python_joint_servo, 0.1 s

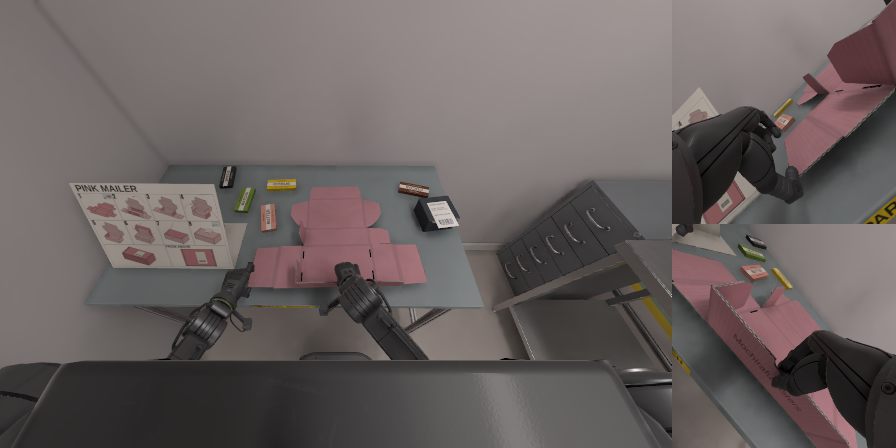R joints -11 10 -41 118 -20 -69 31, 348 -17 96, 3 -1 -100, 98 22 3, 0, tips 13 33 105, 17 43 106, 3 41 104, -10 39 102, -23 40 92. L joints -33 30 -7 110 -13 -13 38, 369 261 63, 42 -6 -91, -90 13 -42, 29, tips 13 -11 91, 13 -67 92, 5 -37 62, -8 -33 55, -18 -33 50. Torso joints 927. Base. Head 0 56. Camera 123 1 735, 56 0 -83, 0 -100 0
right.servo_j([-0.188, 0.176, -0.719, 2.055, -0.343, -1.213, 0.539])
right.gripper.move(0.000)
right.move_thumb(0.013, 0.033, 0.105)
right.move_index(0.017, 0.043, 0.106)
right.move_middle(0.003, 0.041, 0.104)
right.move_ring(-0.010, 0.039, 0.102)
right.move_little(-0.023, 0.040, 0.092)
left.servo_j([-0.578, 0.520, -0.115, 1.922, -0.230, -0.220, 0.663])
left.gripper.move(0.029)
left.move_thumb(0.013, -0.011, 0.091)
left.move_index(0.013, -0.067, 0.092)
left.move_middle(0.005, -0.037, 0.062)
left.move_ring(-0.008, -0.033, 0.055)
left.move_little(-0.018, -0.033, 0.050)
torso.move(0.927)
base.move(0.000, 0.000, 0.000)
head.move(-0.001, 0.976)

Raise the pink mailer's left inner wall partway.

right.servo_j([-0.189, 0.175, -0.720, 2.054, -0.346, -1.214, 0.540])
right.move_thumb(0.017, 0.063, 0.090)
right.move_index(0.016, 0.026, 0.097)
right.move_middle(0.004, 0.036, 0.101)
right.move_ring(-0.009, 0.034, 0.100)
left.servo_j([-0.581, 0.511, -0.113, 1.912, -0.237, -0.209, 0.659])
left.move_middle(0.005, -0.037, 0.063)
left.move_ring(-0.008, -0.034, 0.055)
